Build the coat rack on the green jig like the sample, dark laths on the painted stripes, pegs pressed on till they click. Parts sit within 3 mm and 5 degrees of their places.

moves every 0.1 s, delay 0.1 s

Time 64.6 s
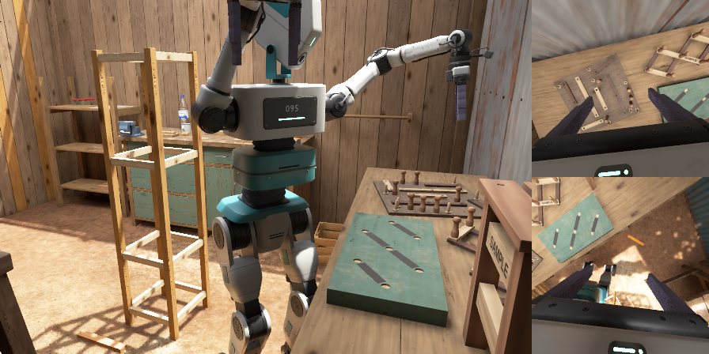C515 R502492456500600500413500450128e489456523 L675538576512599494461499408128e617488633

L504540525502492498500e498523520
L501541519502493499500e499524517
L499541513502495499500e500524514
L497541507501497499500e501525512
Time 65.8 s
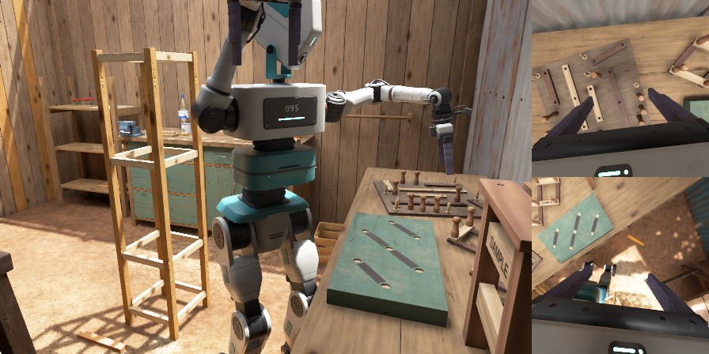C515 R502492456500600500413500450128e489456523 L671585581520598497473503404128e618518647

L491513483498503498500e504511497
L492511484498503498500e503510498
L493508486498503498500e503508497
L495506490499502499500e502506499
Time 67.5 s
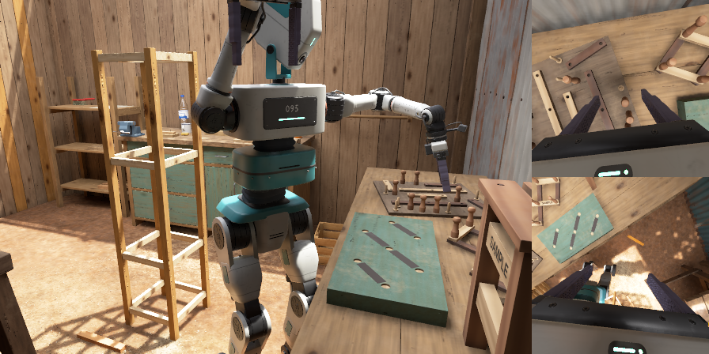C515 R502492456500600500413500450128e489457523 L666599569524597491466500406088e621525644

L504516498500500500460
L506521498500500500478
L507526497
L506527497
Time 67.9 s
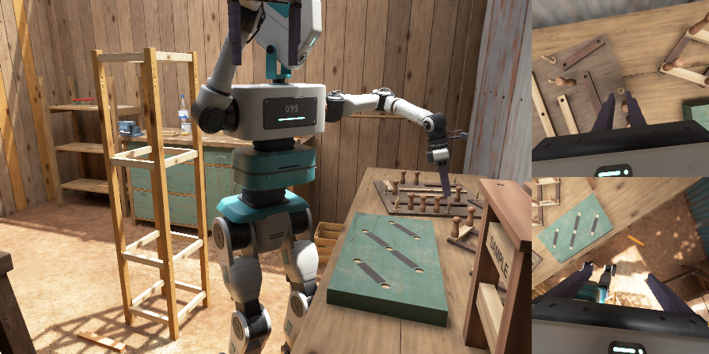C515 R502492456500600500413500450128e489457523 L668606568524597491466500406026e623525642

L506525498
L505519498
L503513499
L501506499
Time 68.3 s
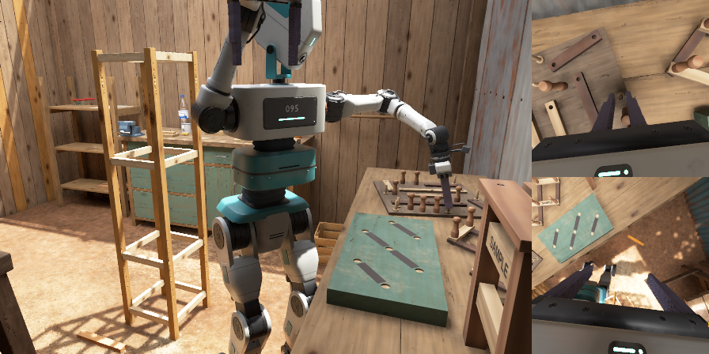C515 R502492456500600500413500450128e489457523 L671617567524597491466500406026e626526638

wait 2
L500500501500500500474
hold
L500500500
hold
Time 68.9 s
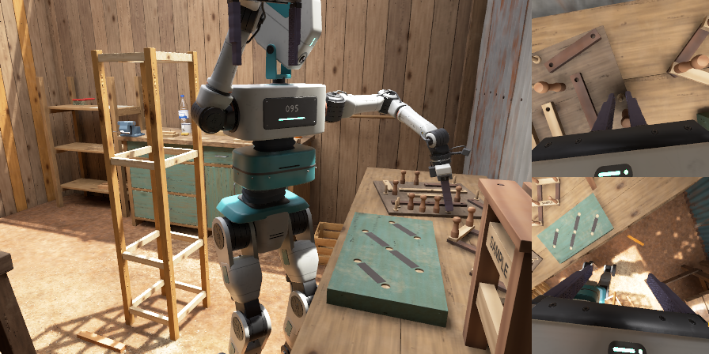C515 R502492456500600500413500450128e489457523 L671618567524597491466500406026e627526637

hold
hold
hold
hold
L500486500
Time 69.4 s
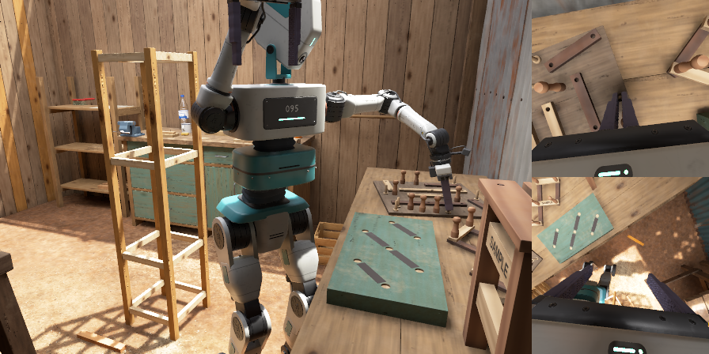C515 R502492456500600500413500450128e489457523 L671618567524597491466500406009e627526637

L500471500
L500458500
L497452496500501500500e496502507
L486458481500503500500
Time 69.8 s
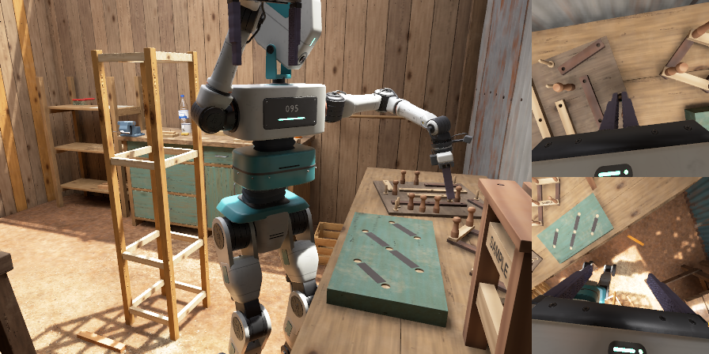C515 R502492456500600500413500450128e489457523 L671605567524597491466500406009e625525640

L474470463500506500500
L466484452501509500500
L463494448500510500500
L462499448500510500500
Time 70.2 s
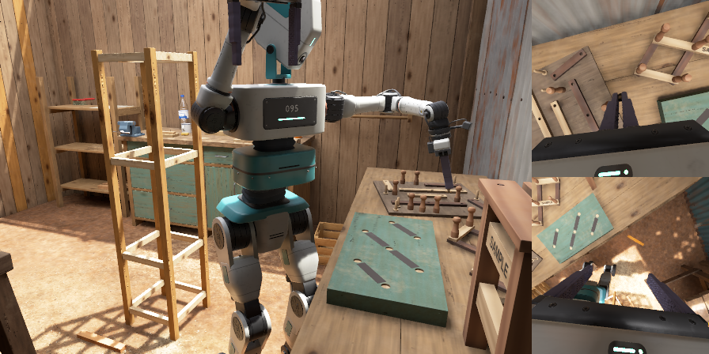C515 R502492456500600500413500450128e489457523 L660593551524597489456501410009e629526634

L462500448500510500500
L462500447500510501500
L462500447499509501500e514503449
L462500448499509500500e510501447
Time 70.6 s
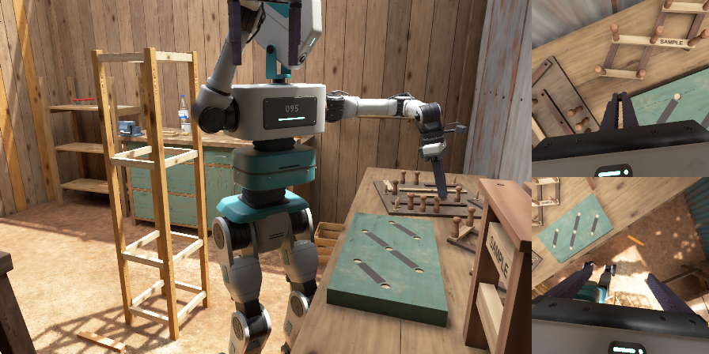C515 R502492456500600500413500450128e489457523 L643593528521597486443501418009e637529614

L462500448499510500500
L462500448500510500500
L463500448500510500500
L462500448499510500500
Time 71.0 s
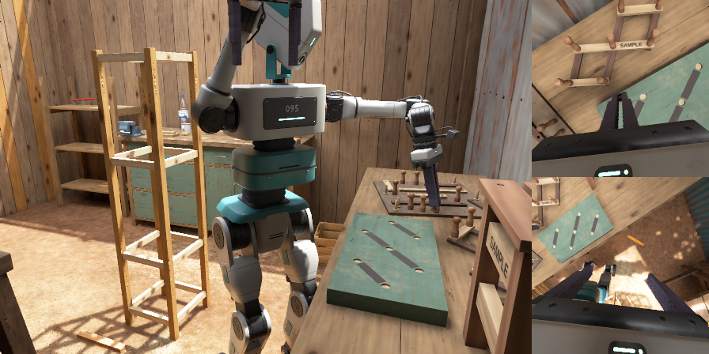C515 R502492456500600500413500450128e489457523 L627593505519597483432501427009e640530590

L462500448499510500500
L462501448499509500500e483498446
L462502448499509500500
L463504448499510500500
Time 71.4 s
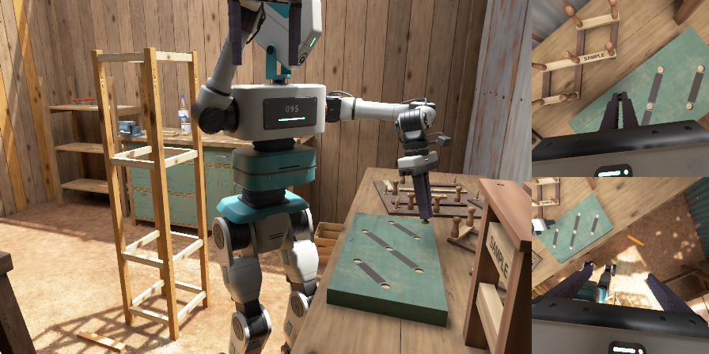C515 R502492456500600500413500450128e489457523 L610594482517597481422501437009e635531565

L464508450499510501500
L468515457499508500500
L475522466499506500500
L485525478499504500500
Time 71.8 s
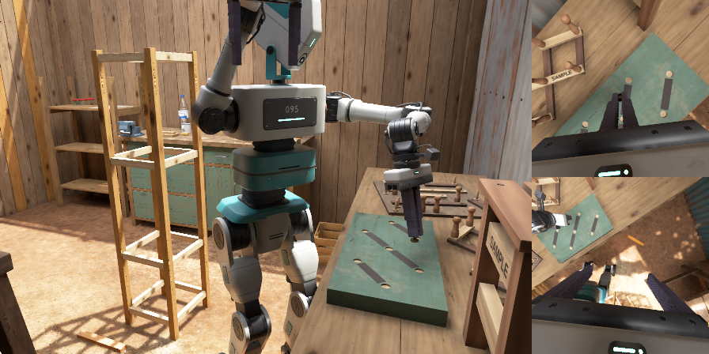C515 R502492456500600500413500450128e489457523 L596598462514597479415501448009e623533544

L494524490
L499515498499501500500
L500506500
hold
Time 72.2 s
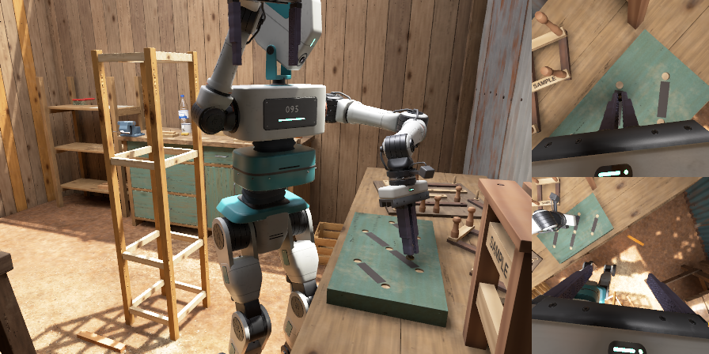C515 R502492456500600500413500450128e489457523 L593606457513597478413500450009e618537539

L501500500
hold
hold
L504500494503500502500
L507501487506500504500
